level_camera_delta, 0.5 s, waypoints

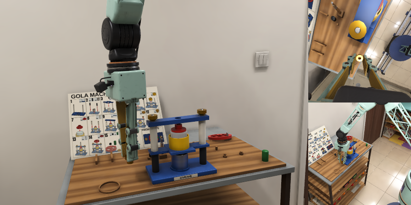R -90 261 654, -1 100 1, 50 2 -87, 29. Base. Camera 1270, -1 18 98, 100 6 0

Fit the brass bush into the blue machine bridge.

R516375508498494499492 B500500500
